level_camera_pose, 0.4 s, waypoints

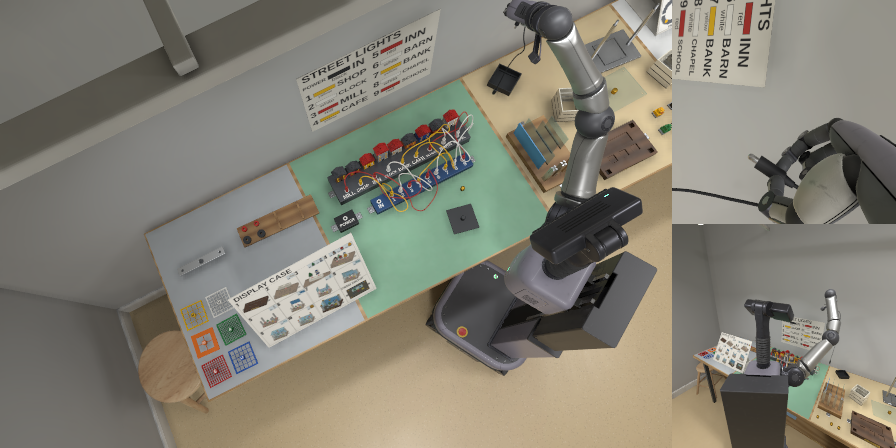R 379 1110 859, 35 79 51, -82 0 57, 1, tips 15 28 90, 16 46 92, 5 38 52, -8 37 46. Base. Camera 1687, -9 96 27, 100 9 0
R595777465535579551418500557001t500500500i500500500m500500500r500500500 B500500500

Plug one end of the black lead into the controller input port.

R594759447529580553412500547000t502516491i503485489m500500501r500499501
